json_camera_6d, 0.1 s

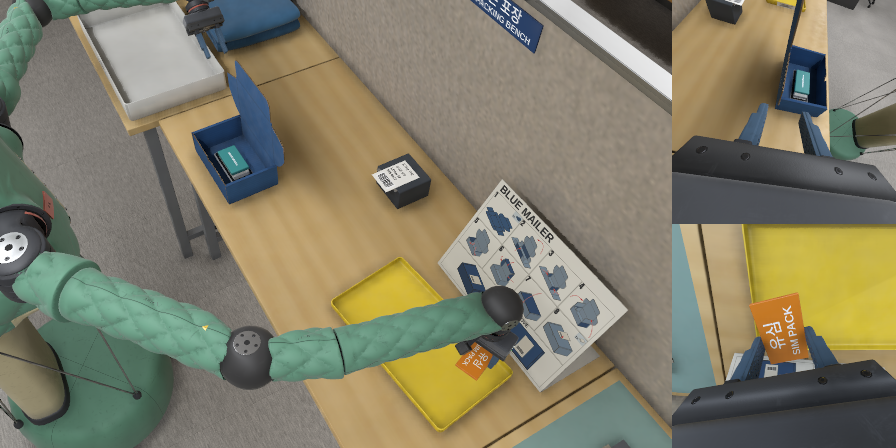R 324 293 1418, -2 60 80, -76 -52 38, 56. L -358 -515 1881, 38 92 7, -87 38 -32, 44. Base. Camera 1421, 1 -61 -79
{"right": {"position": [0.324, 0.293, 1.418], "rotation": [-0.644, 0.602, -0.472, -0.765, -0.522, 0.378], "gripper": 0.056}, "left": {"position": [-0.358, -0.515, 1.881], "rotation": [0.327, -0.057, -0.943, -0.867, 0.379, -0.323], "gripper": 0.044}, "base": [0.000, 0.000, 0.000]}

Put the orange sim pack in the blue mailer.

{"right": {"position": [0.316, 0.288, 1.422], "rotation": [-0.624, 0.615, -0.482, -0.781, -0.507, 0.364], "gripper": 0.045}, "left": {"position": [-0.358, -0.515, 1.881], "rotation": [0.327, -0.056, -0.943, -0.867, 0.379, -0.323], "gripper": 0.044}, "base": [0.000, 0.000, 0.000]}
